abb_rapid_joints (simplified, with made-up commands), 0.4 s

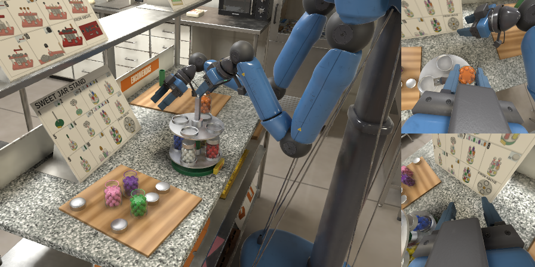R joints 0 12 101 28 -70 -34, 639 -118 1004, 63 44 -64, 57 -82 0, 62. L joints -30 6 137 5 -104 -5, 451 -17 1114, 51 -39 -77, -61 -79 0, 39. Torso joints 745. Base. Camera 359 1175 1623, 7 -87 -50, -99 -11 4
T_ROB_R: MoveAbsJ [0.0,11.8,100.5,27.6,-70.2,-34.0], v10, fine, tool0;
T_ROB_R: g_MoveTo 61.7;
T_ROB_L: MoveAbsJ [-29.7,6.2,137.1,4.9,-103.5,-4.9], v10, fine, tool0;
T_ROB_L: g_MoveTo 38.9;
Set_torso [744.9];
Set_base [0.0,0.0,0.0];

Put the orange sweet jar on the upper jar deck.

T_ROB_L: MoveAbsJ [-29.9,5.4,136.7,4.8,-102.2,-4.9], v20, fine, tool0;
T_ROB_L: g_MoveTo 29.0;
